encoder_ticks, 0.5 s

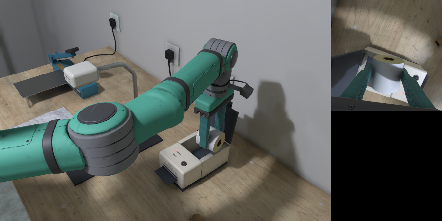R joints 7 98 -95 59 -81 89 -82, 762 272 147, 0 0 -100, -72 -69 -1, 65. Camera 559 -417 767, 8 80 -59, 100 -10 0
2122,3160,967,2720,1128,3065,1120,65

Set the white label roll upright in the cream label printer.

2081,3153,957,2710,1128,3053,1277,54
